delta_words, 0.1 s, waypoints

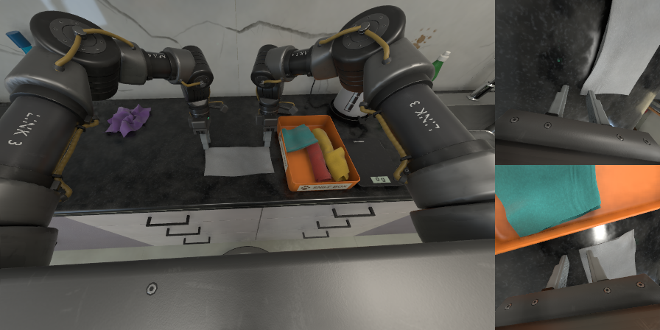R 77 499 453, 1 97 -26, 5 -26 -96, 34. L -163 500 441, 2 97 -25, 5 -25 -97, 34. Base. Head -3 56. Camera 522, 0 83 56, 100 0 0

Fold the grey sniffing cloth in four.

R up 4 away 3 tipaway 1 open 1 L up 5 away 2 tipaway 1 open 1 B500500500 E499500
